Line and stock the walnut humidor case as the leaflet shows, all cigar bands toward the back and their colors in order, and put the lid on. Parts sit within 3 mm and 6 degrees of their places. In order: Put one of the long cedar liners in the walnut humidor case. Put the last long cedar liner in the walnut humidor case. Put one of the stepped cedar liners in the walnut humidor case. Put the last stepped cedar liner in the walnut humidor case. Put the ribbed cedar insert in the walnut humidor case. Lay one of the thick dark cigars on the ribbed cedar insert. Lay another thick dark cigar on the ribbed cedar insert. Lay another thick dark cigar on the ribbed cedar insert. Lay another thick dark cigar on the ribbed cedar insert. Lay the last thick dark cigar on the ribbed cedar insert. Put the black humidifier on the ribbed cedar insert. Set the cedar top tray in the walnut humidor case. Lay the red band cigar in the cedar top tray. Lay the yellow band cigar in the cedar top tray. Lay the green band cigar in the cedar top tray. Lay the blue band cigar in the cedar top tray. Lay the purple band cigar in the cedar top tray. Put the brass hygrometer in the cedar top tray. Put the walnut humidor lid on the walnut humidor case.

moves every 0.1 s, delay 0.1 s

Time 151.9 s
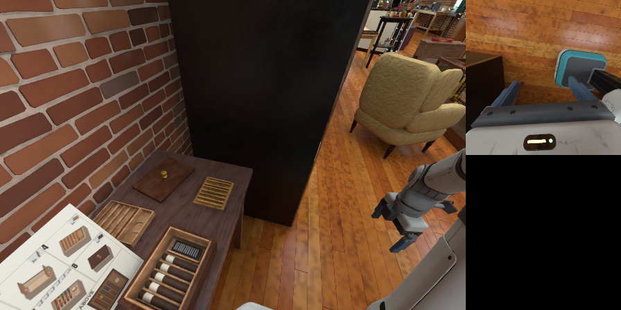C540 R616647329499600501492501400103e570526277

B551487518
B552488518
B552488518
B552489518
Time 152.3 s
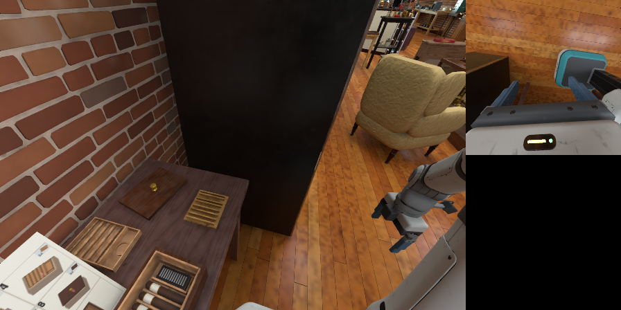C540 R616647329499600500492500400103e570526277

B552490518
B550490518
B547491518
B543492519
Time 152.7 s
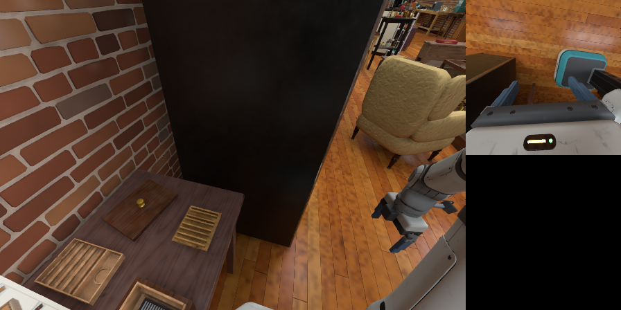C540 R616647329499600500492500400103e570526277

B539492519
B535492519
B530493519
B524493519
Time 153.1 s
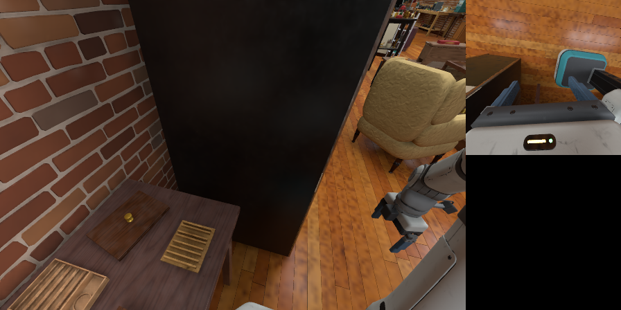C540 R616647329499600500492500400103e570526277

B517493519
B511493519
hold
B501494518
